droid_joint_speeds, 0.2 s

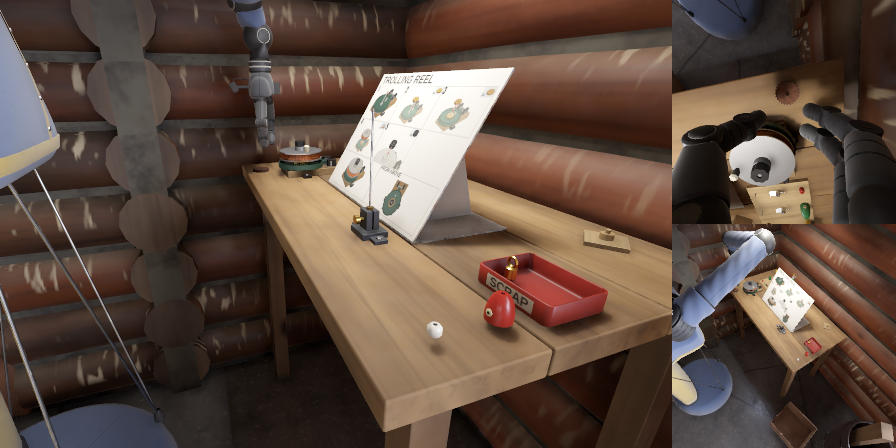R joints 110 -7 -111 96 -65 18 121, 626 273 935, 0 -1 -100, 30 95 -1, 45, tips 0 -34 176, 15 34 178, -15 33 178. Torso joints 668. Base. Camera 404 -792 1083, 36 86 -36, 92 -38 0

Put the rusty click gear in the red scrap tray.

[-0.07, -0.12, -0.15, 0.01, 0.17, -0.10, -0.61, 0.70, 0.000, 0.000, 0.000, 0.000, 0.000, 0.000, 0.000, 0.000, 0.000, 0.006, 0.000, 0.000, 0.00]
